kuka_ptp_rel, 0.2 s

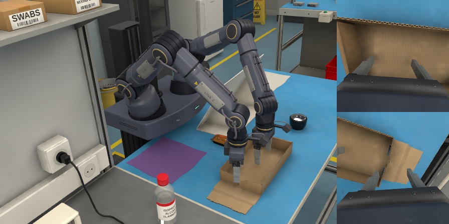R joints 1 51 -2 85 -25 45 -9, 541 -213 92, 0 1 -100, 43 -90 -1, 74. L joints -22 70 -8 77 -17 41 35, 529 18 26, -1 0 -100, 5 -100 0, 99. Torso joints 586. Base. Camera 1032 -1103 880, -59 66 -47, 77 63 -8

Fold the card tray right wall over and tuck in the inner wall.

R: PTP_REL {A1 1.13, A2 0.12, A3 -1.50, A4 -0.45, A5 1.64, A6 -0.73, A7 3.71}
